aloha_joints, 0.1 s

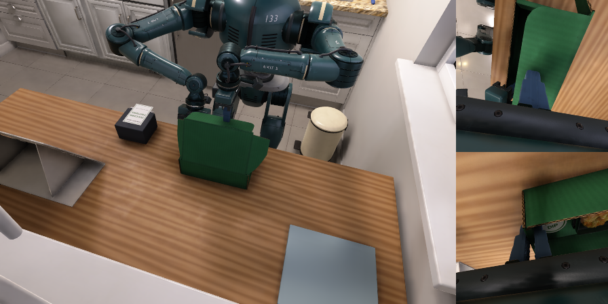R joints 84 41 -110 126 -131 73 -87, 400 -132 863, 38 1 -93, -3 100 0, 9. L joints 98 17 -90 97 97 -91 -8, 420 6 1023, 2 0 -100, 100 2 2, 0. Torso joints 401. Base. Camera 1066 195 1621, -64 -18 -75, -30 95 3
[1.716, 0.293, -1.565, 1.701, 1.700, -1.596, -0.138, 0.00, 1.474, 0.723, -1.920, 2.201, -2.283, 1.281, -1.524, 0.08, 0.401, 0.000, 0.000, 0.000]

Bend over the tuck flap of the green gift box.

[1.670, 0.282, -1.596, 1.657, 1.660, -1.563, -0.178, 0.00, 1.474, 0.723, -1.919, 2.198, -2.279, 1.280, -1.521, 0.00, 0.400, 0.000, 0.000, 0.000]
